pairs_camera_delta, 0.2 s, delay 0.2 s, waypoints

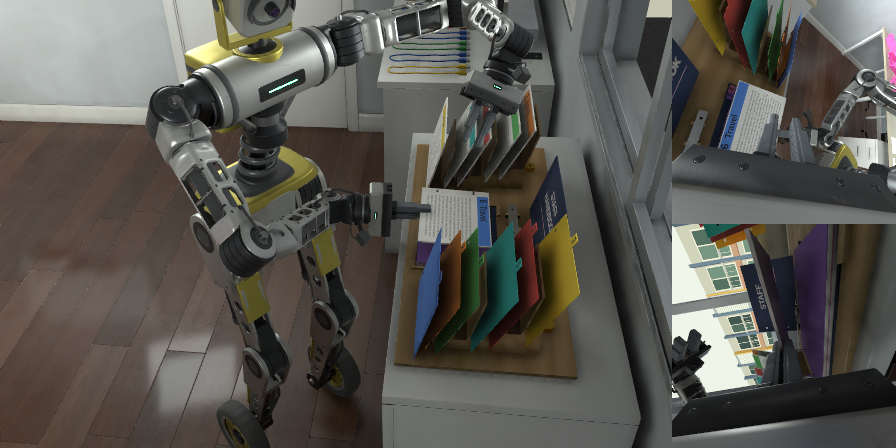R 192 -28 1550, 100 3 -3, -1 83 56, 3. L 270 -169 1424, -39 92 2, -92 -38 -13, 17. Base. Camera 1894, -5 -78 -62

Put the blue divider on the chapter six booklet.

R: rotation rx=+0.0 ry=+0.1 rz=-0.1 grip=-3 | L: position x=-29 y=+73 z=-57 rotation rx=-4.3 ry=+1.6 rz=-4.0 | base forward=+0 left=+0 turn_left=+0.0
